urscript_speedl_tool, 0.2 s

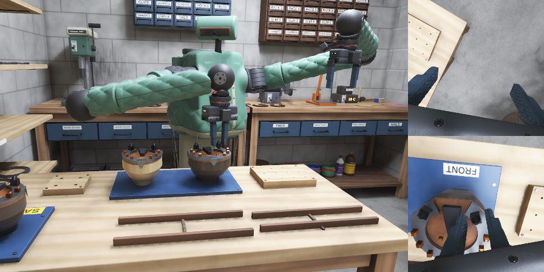R 55 246 933, 0 100 0, 88 0 47, 28. L 496 57 1061, 0 100 0, 90 0 43, 110. Base. Camera 1198, 1 24 97, 100 -2 0

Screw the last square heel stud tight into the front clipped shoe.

speedl(in_tool([-0.002, -0.003, 0.000, 0.00, 0.00, -0.67]), a=5) # right
rq_move(189) # right
speedl(in_tool([0.000, 0.000, 0.000, 0.00, 0.00, 0.00]), a=5) # left
rq_move(0) # left
set_base([0.000, 0.000, 0.00])
